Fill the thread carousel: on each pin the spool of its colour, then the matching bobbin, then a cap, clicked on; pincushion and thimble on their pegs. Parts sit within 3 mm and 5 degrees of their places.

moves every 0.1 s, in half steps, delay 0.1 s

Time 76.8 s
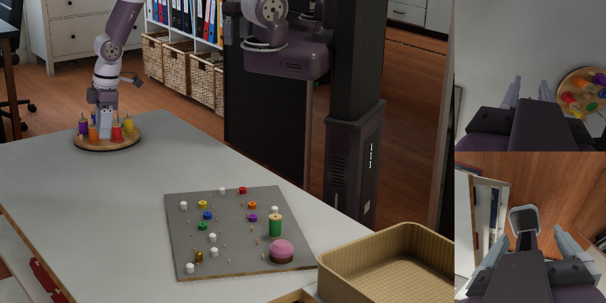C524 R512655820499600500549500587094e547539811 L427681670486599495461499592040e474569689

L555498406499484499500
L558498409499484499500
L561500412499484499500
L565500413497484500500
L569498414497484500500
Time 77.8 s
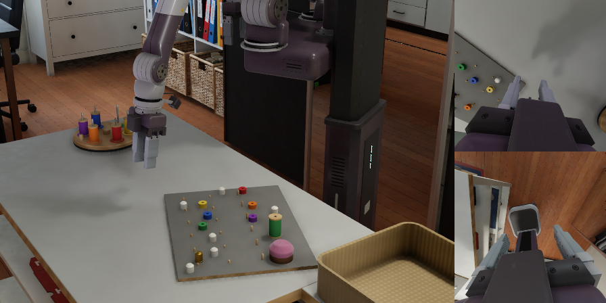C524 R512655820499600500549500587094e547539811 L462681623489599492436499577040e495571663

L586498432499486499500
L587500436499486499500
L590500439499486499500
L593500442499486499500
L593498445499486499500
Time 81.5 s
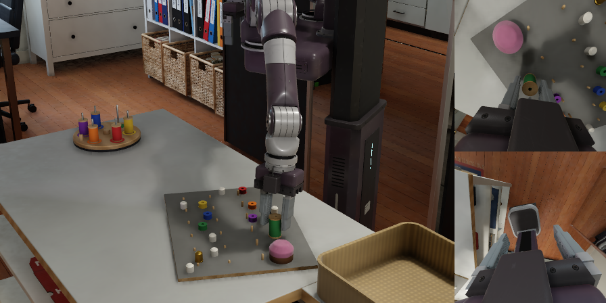C524 R513655820499600500549500587094e547539811 L535698583493599488413500549040e536596642

hold
hold
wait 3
L500476500
L500452500
L500422503
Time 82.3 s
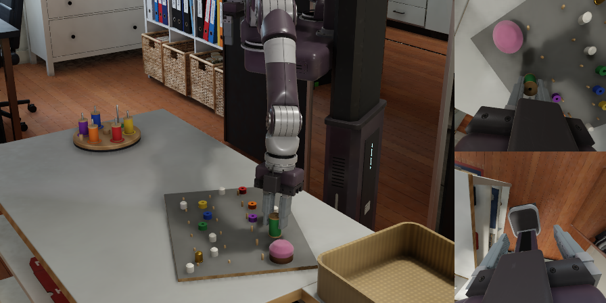C524 R513655820499600500549500587094e547539811 L535695583493599487413500549026e536592643

L497404506
L479406511501504501500
L457424520503506500500
L429454532501510499500
L408484543500516500500
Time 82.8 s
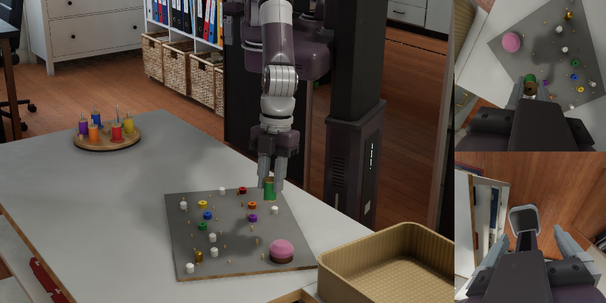C524 R513655820499600500549500587094e547539811 L528673586493599488415500552026e531574649

L400494546501516501500
L398496547501516501500
L401498550501516501500
L403498554501516501500
L404498558499518501500
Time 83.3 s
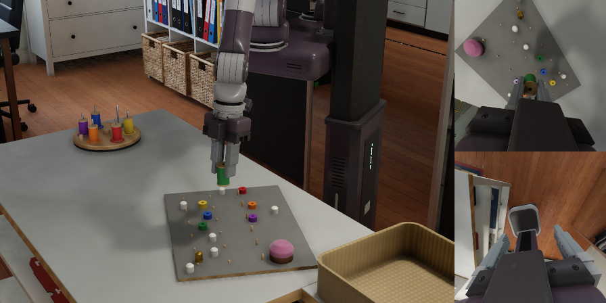C524 R513655820499600500549500587094e547539811 L501673598492599490423500564026e516569655

L407498561499518501500
L409498565501518501500
L412498568501518501500
L416498569501518501500
L419498575501518501500
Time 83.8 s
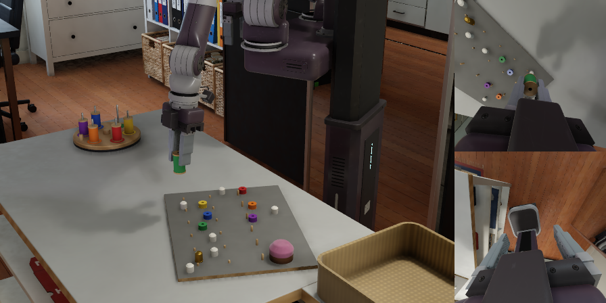C524 R513655820499600500549500587094e547539811 L474673617490599491437500577026e502565663

L422500580501518501500
L425498583500520503500
L429498584500520500500
L433498586499518499500
L438498590499520499500
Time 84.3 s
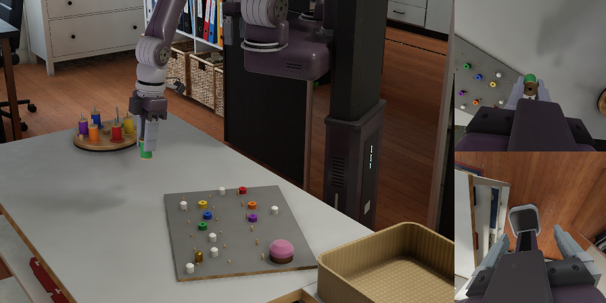C524 R513655820499600500549500587094e547539811 L455673637489599492450501586026e490562675

L441498595500520500500
L445496597501520501500
L449498598503520503500
L454498599503522503500
L457498602501522501500
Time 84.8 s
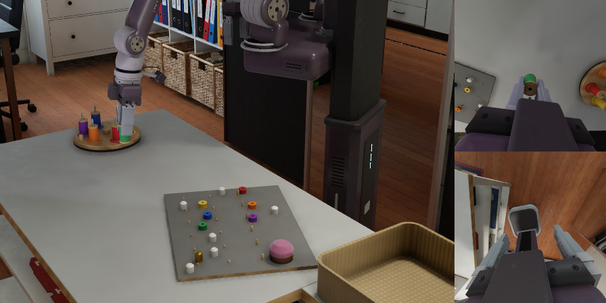C524 R512655820499600500549500587094e547539811 L440673663487599494467502594026e481560690

L462498604501522501500
L465498604501522501500
L469498606504522501500
L474498607504522501500
L478496608501522501500
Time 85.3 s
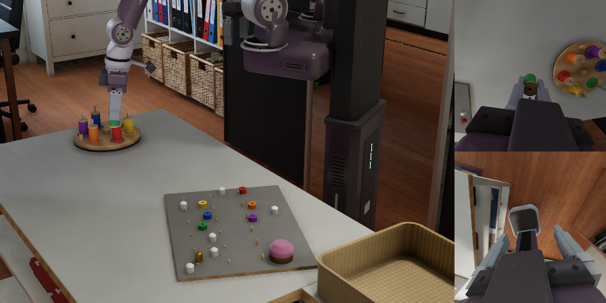C524 R512655820499600500549500587094e547539811 L430673691486599497487501599026e476560705

L481496608501522501500
L484498611503522500500
L487498611503522500500
L489498611501522501500
L491498609501522501500
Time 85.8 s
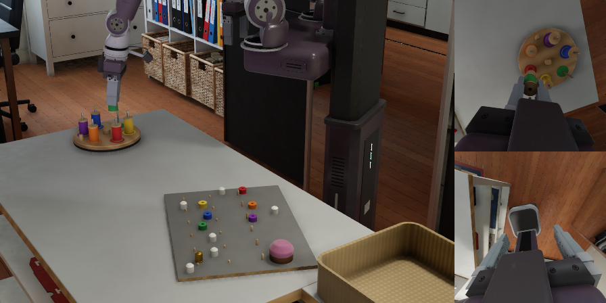C524 R512655820499600500549500587094e547539811 L425673721486599501508501600026e473560722

L493502603501520501500
L496508592501518499500
L498514564501514499500
L500520533
L500514511501502501500
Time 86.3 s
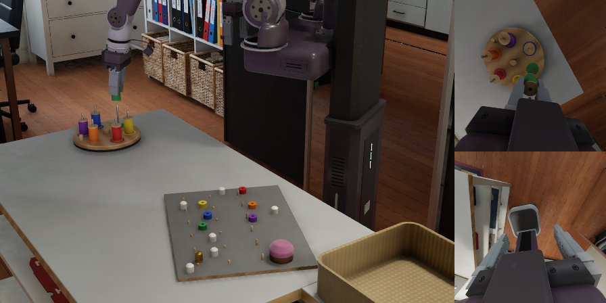C524 R512655820499600500549500587094e547539811 L423675744487599503523501597026e472564733

hold
hold
hold
hold
hold
L504498498
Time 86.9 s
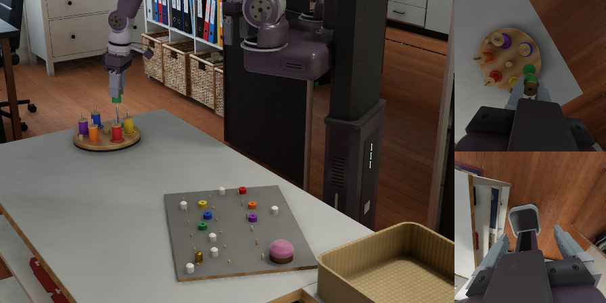C524 R512655820499600500549500587094e547539811 L423677745486599503524500597026e471565734

hold
hold
hold
L503500500
L501504499
L501506499
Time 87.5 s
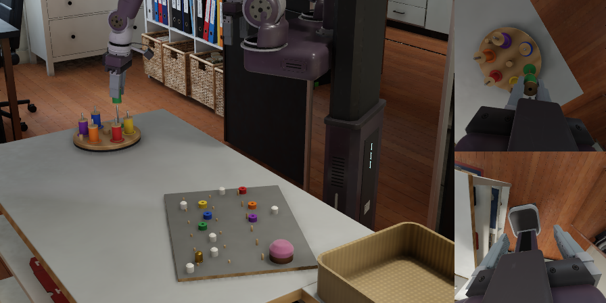C524 R512655820499600500549500587094e547539811 L423677744486599503524500597026e471565733

L503506500
L503506500
L503506500
hold
hold
